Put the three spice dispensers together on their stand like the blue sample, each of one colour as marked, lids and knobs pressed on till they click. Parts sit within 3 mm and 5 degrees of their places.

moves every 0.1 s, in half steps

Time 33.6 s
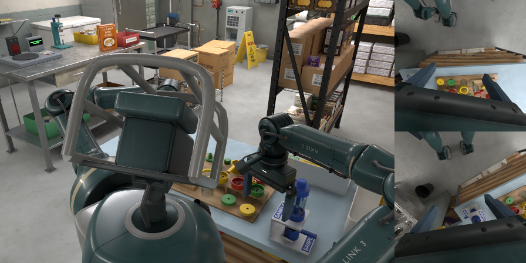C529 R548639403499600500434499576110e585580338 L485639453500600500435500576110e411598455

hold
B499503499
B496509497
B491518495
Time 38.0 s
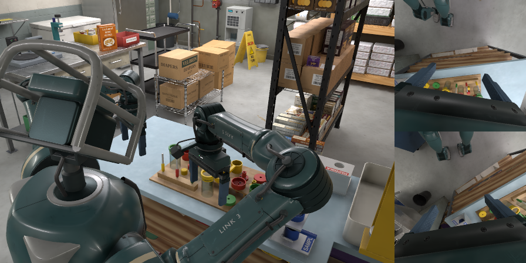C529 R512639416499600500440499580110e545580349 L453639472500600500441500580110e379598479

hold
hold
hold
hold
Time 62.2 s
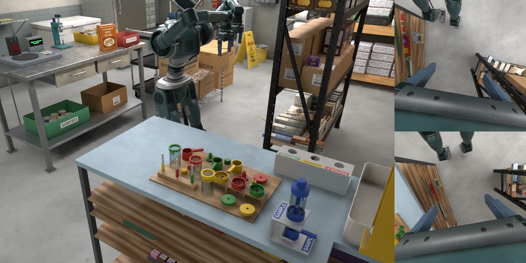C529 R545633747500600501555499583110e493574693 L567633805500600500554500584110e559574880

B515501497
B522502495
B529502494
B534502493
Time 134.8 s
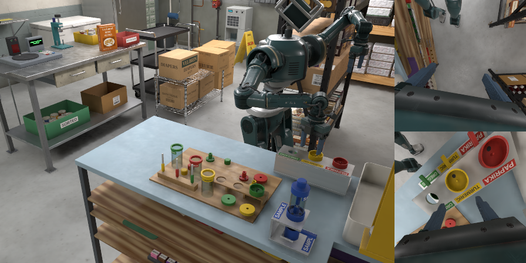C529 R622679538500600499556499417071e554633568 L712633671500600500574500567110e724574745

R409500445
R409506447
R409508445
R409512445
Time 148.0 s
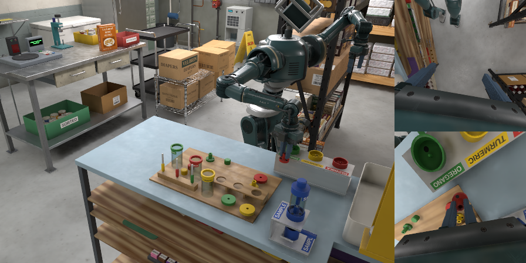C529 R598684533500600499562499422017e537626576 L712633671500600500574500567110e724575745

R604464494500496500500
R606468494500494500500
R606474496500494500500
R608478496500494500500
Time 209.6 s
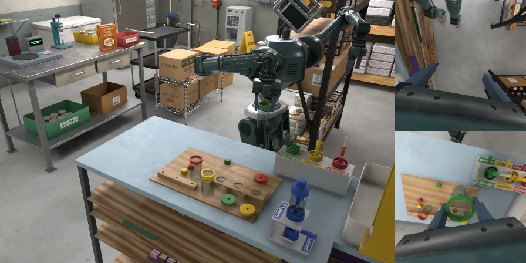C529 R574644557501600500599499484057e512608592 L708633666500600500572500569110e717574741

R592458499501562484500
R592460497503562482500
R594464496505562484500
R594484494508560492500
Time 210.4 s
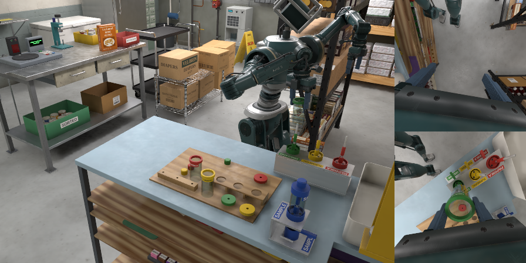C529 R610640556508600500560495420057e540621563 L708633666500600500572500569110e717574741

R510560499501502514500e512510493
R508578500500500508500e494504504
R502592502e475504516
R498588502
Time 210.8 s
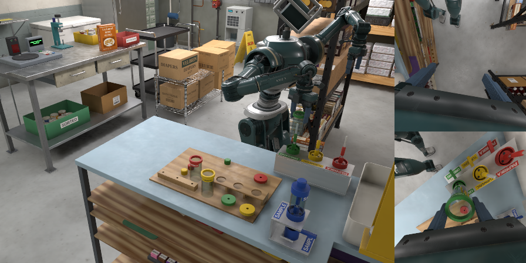C529 R611656556501600500559500420057e540623563 L708633666500600500572500569110e717574741

R498570500
R500540500
hold
hold
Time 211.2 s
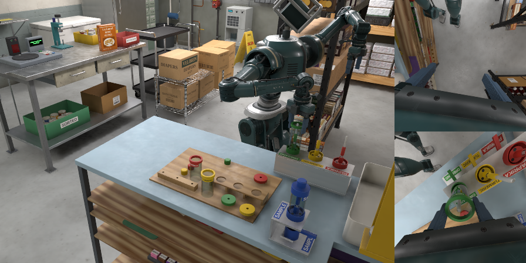C529 R611666556501600500559499420057e538624565 L708633666500600500572500569110e717574741

hold
hold
R498504500502498502500
R496512502
R496516502
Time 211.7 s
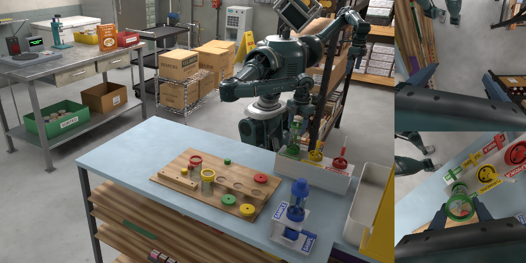C529 R611667556500600501560501420057e537625565 L708633666500600500572500569110e717574741

R498516500
R500516500
R502516500
R502516500
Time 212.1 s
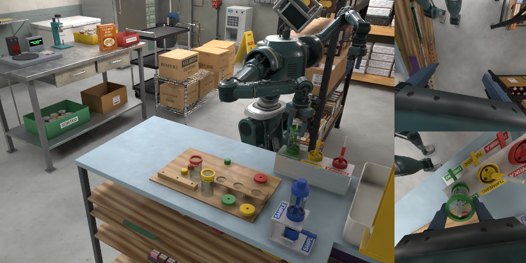C529 R610670556500600501560501420057e537625565 L708633666500600500572500569110e717574741

R500516500
R500510500
hold
hold
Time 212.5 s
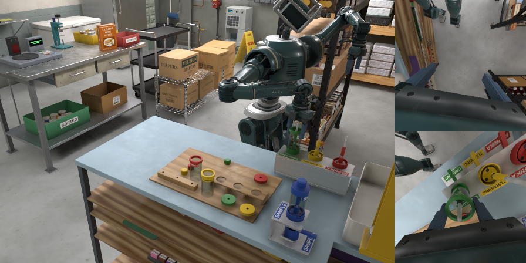C529 R611673556500600501560501420057e537625565 L708633666500600500572500569110e717574741

R500502500500500500511
hold
hold
hold
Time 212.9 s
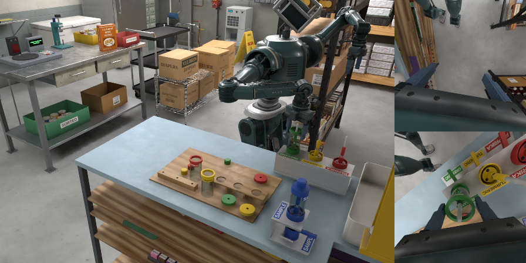C529 R611673556500600501560501420068e537625565 L708633666500600500572500569110e717574741

R500480500
R500448500
R486430493500508500500
R459432480500520500500
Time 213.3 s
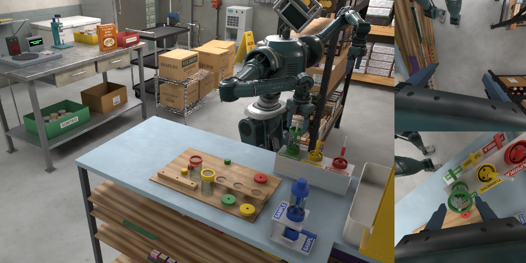C529 R610664556500600501558501419068e537624565 L708633666500600500572500569110e717574741

R436452470500530500500
R426480464500536502500
R422500463500538502500
R422510461500538500500
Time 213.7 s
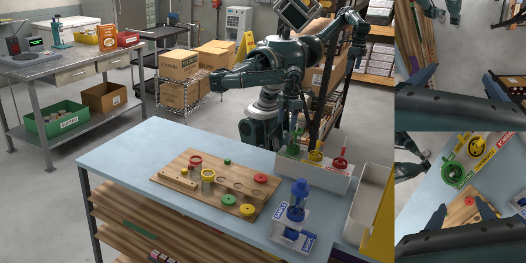C529 R595658549500600501536501407068e526616574 L708633666500600500572500569110e717574741

R422512461500538500500e453470551
R422510463500538500500e463478546
R422510463500538500500
R422512461500538500500
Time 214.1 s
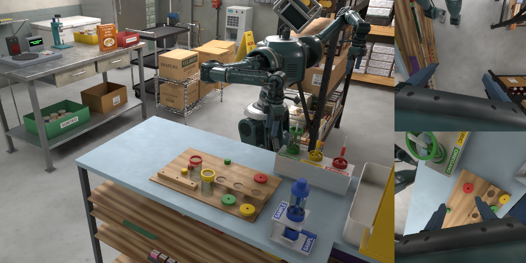C529 R577660540501600501508501400068e517611584 L708633666500600500572500569110e717575741

R422514461500538500500
R422516461500538502500
R422520463500538502500
R422522463498538500500
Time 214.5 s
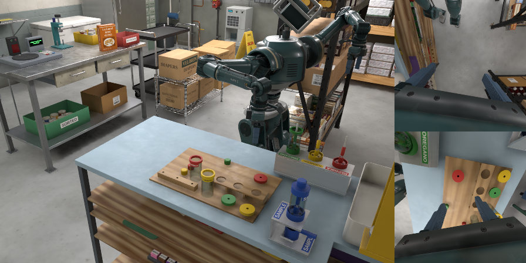C529 R560664532501600501480501402068e514607590 L708633666500600500572500569110e717575741

R422524461498538500500
R422524461500538502500e496500506
R422526461500538502500e498504502
R422526461498538500500e502506494
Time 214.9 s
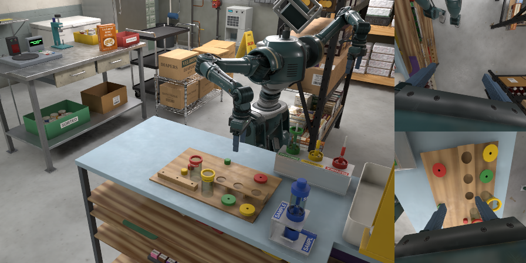C529 R543669523501600500452501412068e513606591 L708633666500600500572500569110e717574741

R422526463498538500500e503510490
R422526463500538502500e507512486
R422528461500538502500
R424530460500536500500
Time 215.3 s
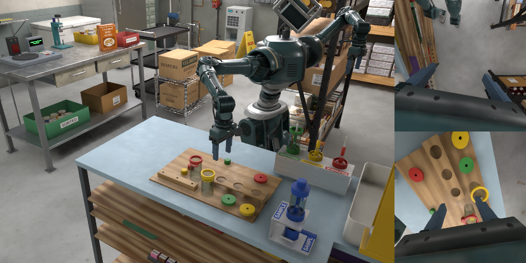C529 R528674516501600500432501427068e514609588 L708633666500600500572500569110e717574741

R434534466498532500500
R455546479498522502500
R475542487498512502500
hold
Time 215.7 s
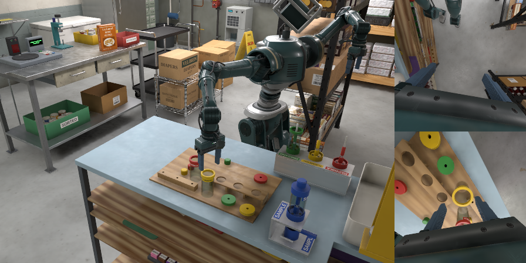C529 R515683510500600499418500443068e518612583 L708633666500600500572500569110e717574741

hold
R500498500500500500500
R500500500
hold
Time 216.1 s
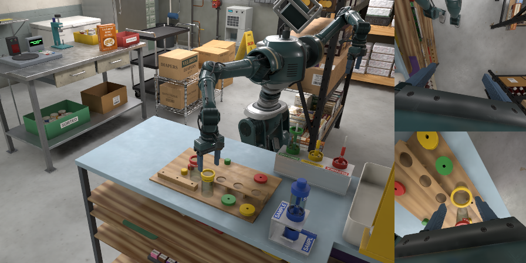C529 R515684510500600499418500443068e518612583 L708633666500600500572500569110e717574741

hold
R498514496
R496530494500500502500
R498538496
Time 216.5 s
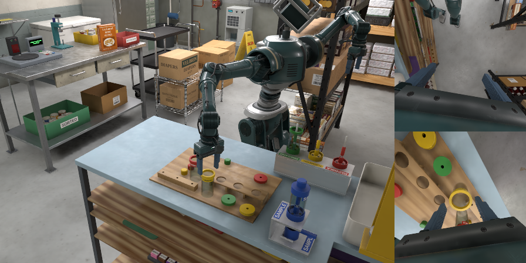C529 R514688509500600500418499443068e519613581 L708633666500600500572500569110e717574741

R500538500
R500538500
R500536500
R500526500
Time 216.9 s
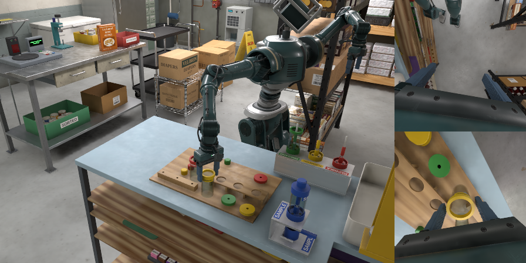C529 R514696509499600500418499443068e520615579 L708633666500600500572500569110e717574741

R500514500500500500497
hold
R500502500500500500497
R500500500
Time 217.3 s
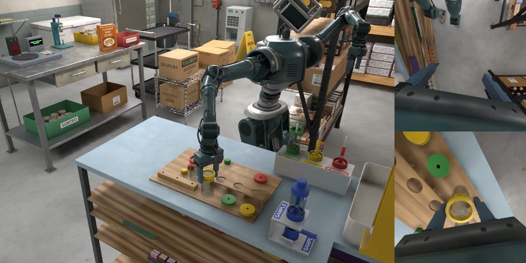C529 R514697509499600499418499443062e521616579 L708633666500600500572500569110e717574741

R500500500500500500497
hold
R500498500500500500497
hold
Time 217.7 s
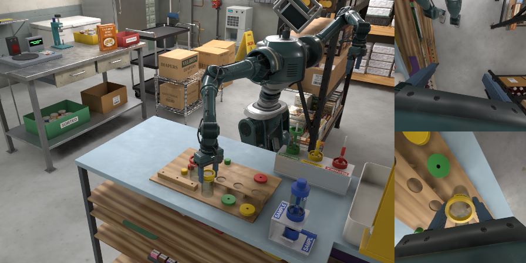C529 R514697509499600500418499443057e521616579 L708633666500600500572500569110e717574741

R500500500500500500497
hold
R500494500
R504466502498498500500
R512434503498492500500
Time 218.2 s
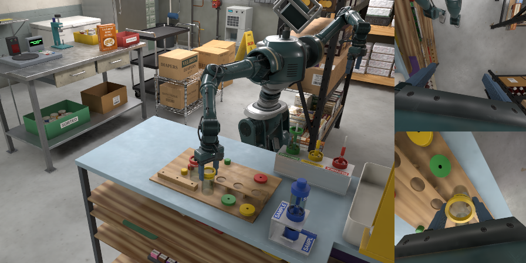C529 R515694509499600499418499443057e520614580 L708633666500600500572500569110e717574741

R539422512500474500500
R567428520500456500500
R586438525500444500500
R592446527502440500500
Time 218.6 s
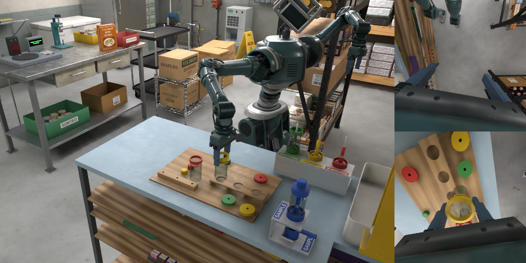C529 R527679513499600498438498422057e516609586 L708633666500600500572500569110e717574741

R596450528502438500500
R596450528500438500500
R596448528500440498500
R596450526502440498500
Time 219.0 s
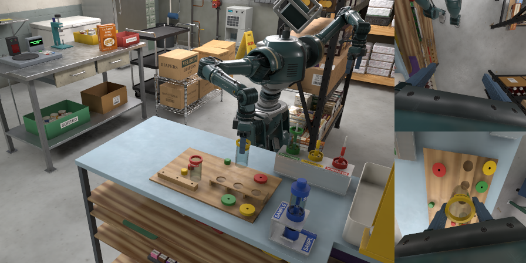C529 R551666520500600499485499401057e515608587 L708633666500600500572500569110e717574741

R596450526502438500500
R596450528502438500500
R596450528500438500500
R596450528500438498500
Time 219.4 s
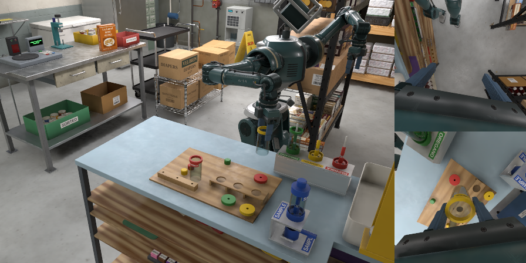C529 R572655526500600499532499405057e520612580 L708633666500600500572500569110e717574741

R594450530498438496500
R592452531494438492500
R590454533491438488500
R588454533491436487500
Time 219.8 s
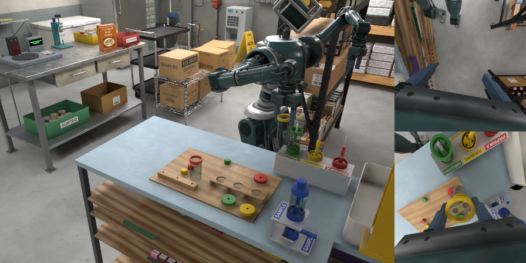C529 R589646532506600496567493426057e527617572 L708633666500600500572500569110e717574741

R588456533489436487500
R590458531489436487500e544510463
R590460531489436487500e550506463
R592462529489436487500e560506462
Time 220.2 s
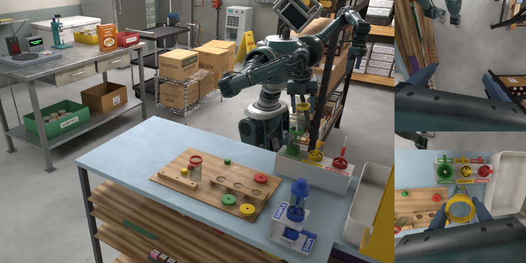C529 R611636539520598493594479473057e537620565 L708633666500600500572500569110e717574741

R594474526490436493500
R592492525492440498500e580504461
R567520516496462508500e559498474
R538544506501484516500e543492483
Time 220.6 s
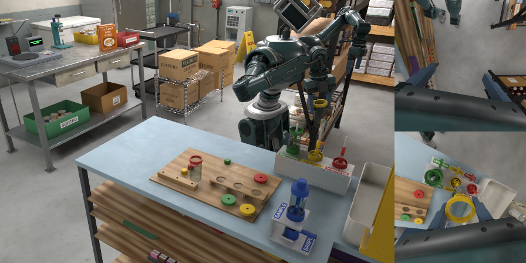C529 R627637544519598497598481508057e552621557 L708633666500600500572500569110e717574741

R522554501503494520500e535494488
R518556499503496520500e529500490
R516556499501498516500e524496493
R510556499501500512500
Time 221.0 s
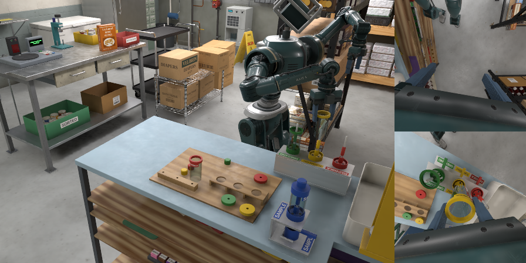C529 R631648544507600499599493510057e559620555 L708633666500600500572500569110e717574741

R504556500503500510500
R504558500503500510500
R504562500
R502560500
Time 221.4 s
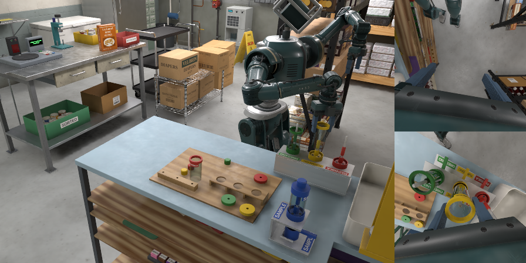C529 R632662544500600500599500510057e561624555 L708633666500600500572500569110e717575741

R500540500
hold
hold
hold
hold
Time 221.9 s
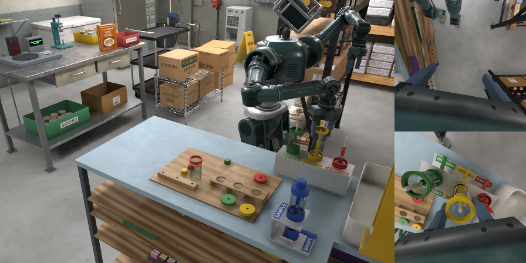C529 R632666543500600500599500510057e560625555 L708633666500600500572500569110e717575741

R500508500
R500518498
R500522498
R500518500
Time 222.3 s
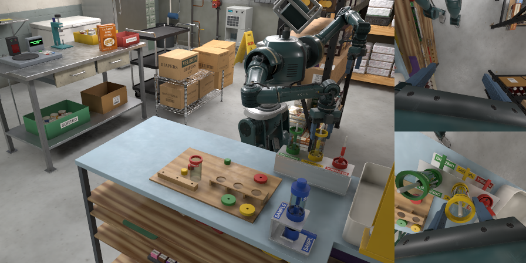C529 R632669543500600500599500510057e559626555 L708633666500600500572500569110e717575741

R500516500
R502516500
R502516500
R500516502
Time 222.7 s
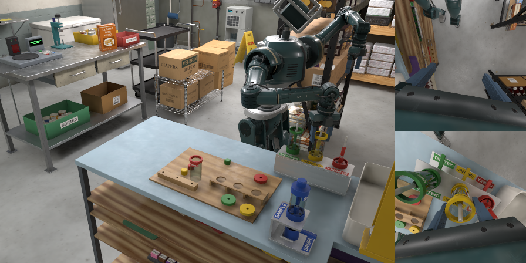C529 R632672543500600499599500510057e559627555 L708633666500600500572500569110e717575741

R500514502
R500512500502500502500
hold
hold
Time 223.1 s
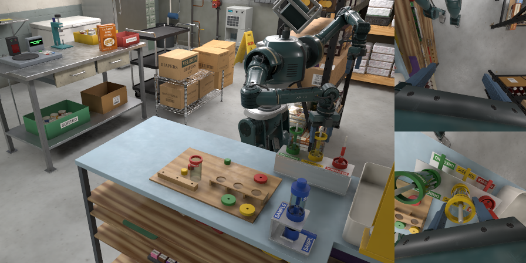C529 R632673543500600500599500510057e559628555 L708633666500600500572500569110e717575741

hold
hold
R502502500
R502498500500500500512
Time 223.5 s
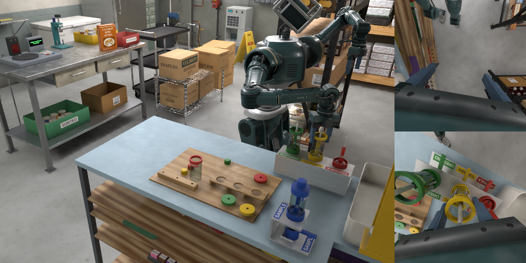C529 R632673543500600500599500510057e559628555 L708633666500600500572500569110e717575741

hold
hold
hold
R500494500
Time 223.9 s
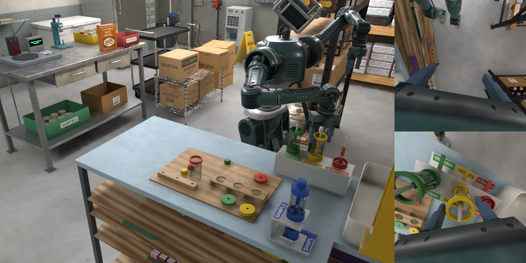C529 R632673543500600500599500510069e560628555 L708633666500600500572500569110e717575741

R500464500
R496432500
R486412499500494500500e496468498
R468410498500486502500e486464501
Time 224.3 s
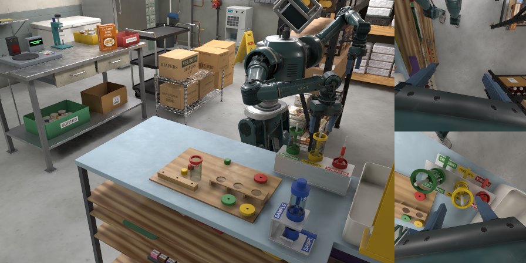C529 R630658543500600500599500513069e560624555 L708633666500600500572500569110e717574741

R440438496500476502500e455474513
R416474495500468500500
R405500494502462500500
R405514494502462502500
